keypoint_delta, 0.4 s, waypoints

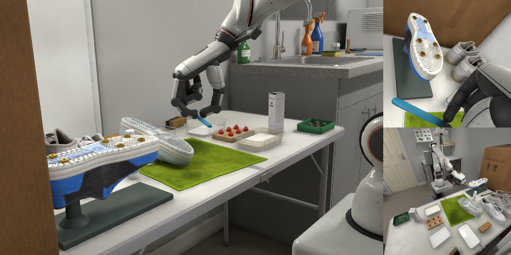R 9 207 913, -1 100 -3, -99 -1 -14, 0, tips 24 51 155, 26 76 158, 10 63 90, -15 61 80, -31 60 72. Base. Camera 1072, -1 24 97, 100 3 0

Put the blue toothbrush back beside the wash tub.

R624534607500499491501499507t502512494i502489494m500500500r501500500l501500500 B500500500
